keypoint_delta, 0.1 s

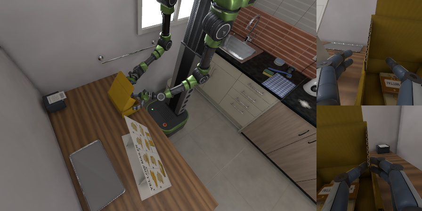R -227 875 793, -83 0 -55, -55 0 83, 0, tips 0 -8 144, 12 8 146, -12 8 144. L -108 876 623, -79 0 -61, -61 -1 79, 75, tips 0 47 146, 12 -46 147, -12 -46 147. Base. Camera 1834, 9 81 58, 99 -11 0

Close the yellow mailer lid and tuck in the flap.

R500501499501502500501502500t500507497i500490496m500498499 L501500500502499496497499503t500500500i500500500m500500500 B500500500
